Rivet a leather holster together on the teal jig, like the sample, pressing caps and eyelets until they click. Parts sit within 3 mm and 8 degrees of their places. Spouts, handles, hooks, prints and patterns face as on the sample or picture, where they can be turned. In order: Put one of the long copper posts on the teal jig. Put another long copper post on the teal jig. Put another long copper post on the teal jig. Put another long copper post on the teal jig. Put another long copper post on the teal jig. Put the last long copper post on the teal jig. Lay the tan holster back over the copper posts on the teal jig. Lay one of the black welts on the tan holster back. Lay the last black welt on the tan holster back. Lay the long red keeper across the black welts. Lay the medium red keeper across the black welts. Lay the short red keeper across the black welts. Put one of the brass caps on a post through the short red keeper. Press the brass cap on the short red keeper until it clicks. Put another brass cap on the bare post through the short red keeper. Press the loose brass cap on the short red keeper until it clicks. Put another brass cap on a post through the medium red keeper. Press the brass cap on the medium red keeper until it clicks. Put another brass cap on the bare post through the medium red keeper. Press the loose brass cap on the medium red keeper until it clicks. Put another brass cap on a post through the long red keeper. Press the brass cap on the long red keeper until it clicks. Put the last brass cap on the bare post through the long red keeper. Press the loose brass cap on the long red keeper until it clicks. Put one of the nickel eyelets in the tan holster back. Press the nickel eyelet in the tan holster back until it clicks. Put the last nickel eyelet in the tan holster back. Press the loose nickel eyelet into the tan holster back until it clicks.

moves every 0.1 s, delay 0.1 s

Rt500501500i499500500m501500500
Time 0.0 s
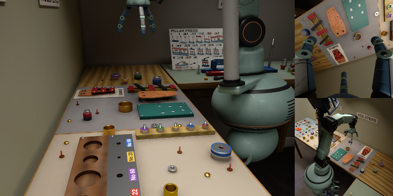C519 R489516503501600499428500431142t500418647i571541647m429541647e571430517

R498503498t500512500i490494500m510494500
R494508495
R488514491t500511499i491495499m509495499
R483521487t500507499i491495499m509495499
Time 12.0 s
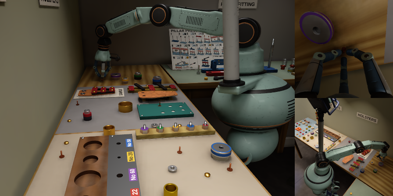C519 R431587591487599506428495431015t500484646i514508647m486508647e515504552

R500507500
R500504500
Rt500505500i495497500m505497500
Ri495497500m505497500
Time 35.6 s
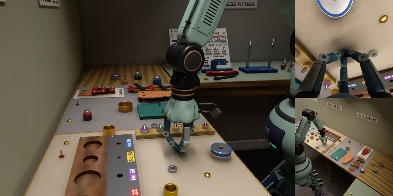C519 R521589399500600500426500432000t500492646i508504647m493504646e561451416

R500496500
R500490501
R501481504
R502474510
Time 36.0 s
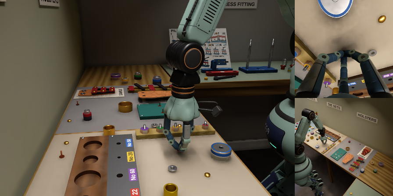C519 R521586400500600500426500433000t500492646i508504646m493504646e565448418

R503472524
R505475538
R507484548
R507494550
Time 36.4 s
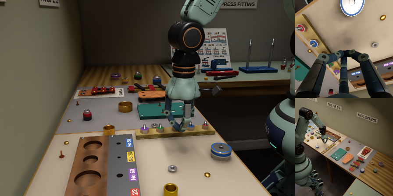C519 R523574413500600500426500432000t500492646i508504646m493504646e573441426

R507499552
R508500553
R507500553
R507500553
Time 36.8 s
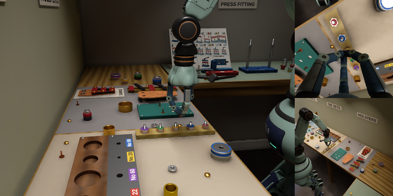C519 R526574436500600499426499432000t500492646i508504646m493504646e575439436

R507500552m505498498
R508500553
R508501553
R507503552
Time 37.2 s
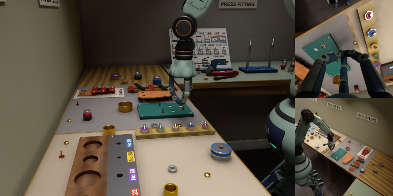C519 R529574459500600499426499432000t500492646i507504646m493504647e576440445

R506510549
R506518543
R504521528
R502521513
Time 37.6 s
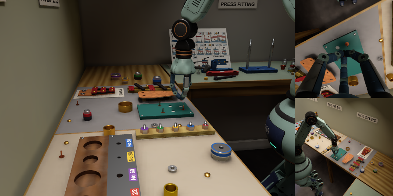C519 R531579479500600499426499432000t500492646i507504646m493504647e572445455

R500514504
R500507500
R500503499
hold
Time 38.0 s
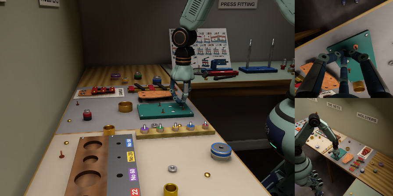C519 R532584481500600500426500432000t500492646i507504646m493504647e570447457

hold
R500500500
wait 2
R499501500
R499502501
R499502501
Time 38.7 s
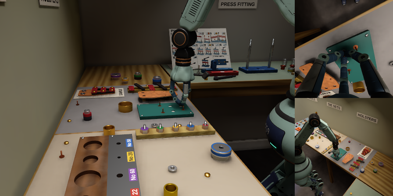C519 R531585481500600500426500432000t500492646i507504646m493504647e569448457

R499501501i495496497m506498497
R499502500
R499503500
R500503500
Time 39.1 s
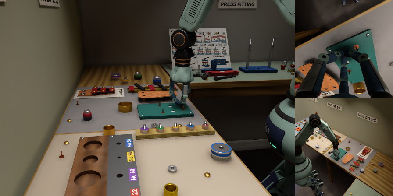C519 R531586482500600500426500432000t500492646i508504646m493504647e568448457

R500502500t500503499i496498498m504498498
Rt500501499i499499499m501499499
Rt500499500i501501500m499501500
Rt500497500i503502500m497502500
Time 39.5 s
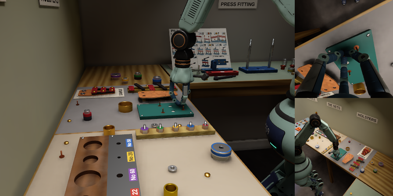C519 R531586482500600500426500432002t500491646i508505647m493505647e568449457

Rt500495500i504503500m495503500
Rt500494500i505503500m494503500
Rt500496500i503502500m496502500
hold
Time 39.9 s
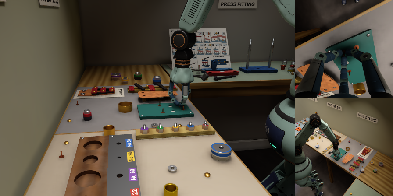C519 R531586482500600500426500432013t500485646i513507646m488507647e568449457

hold
hold
R500493500
R498486498
R490478490
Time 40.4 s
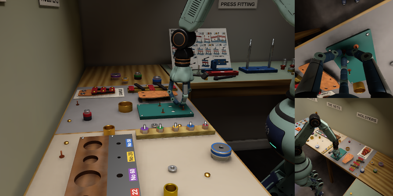C519 R531583481500600500426500432014t500485646i513508646m487508647e570447456

R480475482
R471481473
R464491467499500501500
R461496464499500502500
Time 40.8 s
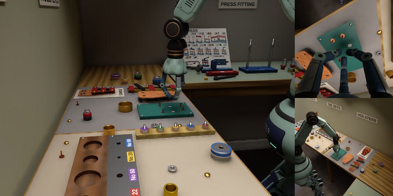C519 R519575470499600500426499432014t500485646i513508646m487508647e570445449

R460499463499500502500
R461501464499500502500
R461501463499500503500
R461500463
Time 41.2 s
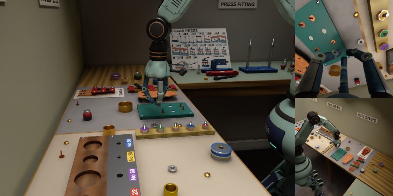C519 R501575453497600499426497432014t500485646i513508646m487508647e563449442

R461500464499500502500
R460500463499500503500
R460500463
R462501464500500502500
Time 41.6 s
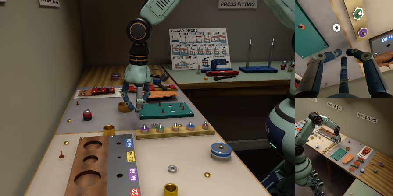C519 R484575437494600498426495433014t500485646i513508646m487508647e555456435

R461501463499500503500
R461500464499500503500
R461500464
R461501463499500502500
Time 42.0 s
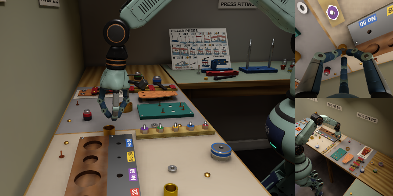C519 R467575420492600498426493433014t500485646i513508646m487508647e546467428

R461501464499500503500
R461501464500500503500
R461501464500500503500
R464505467
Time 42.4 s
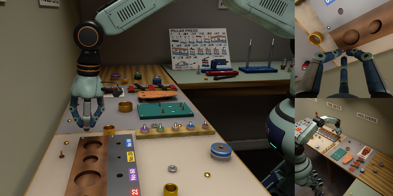C519 R450576404489599498427490433014t500485646i513508646m487508647e538484419

R466510470499500502500
R475514478
R485518487
R493514494
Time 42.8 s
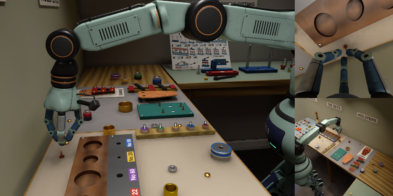C519 R440582394488599497427489433014t500485646i513508646m487508647e532510413

R497508499
hold
hold
hold
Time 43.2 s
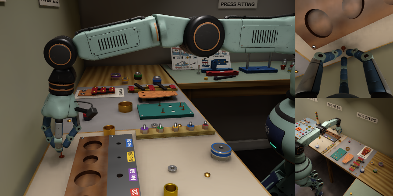C519 R439584394487599497427489433014t500485646i513508646m487508647e532514413

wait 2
R500504499
R500508499500500501500
R500511499
R500510500t500505500i496498500m504497500
